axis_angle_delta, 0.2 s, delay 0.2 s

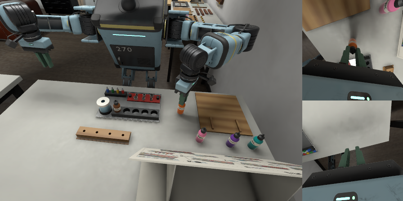R 373 -354 170, 1 0 -100, -5 -100 0, 19. L 467 288 94, 1 0 -100, 86 -51 0, 18. Base. Camera 925 183 543, -70 -5 -71, -10 100 2

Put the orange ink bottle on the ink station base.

right position: 0.0 0.0 0.0
left position: 1.3 -6.8 3.7; rotation: 0.01 0.04 1.00 0.5; gripper: 0.0
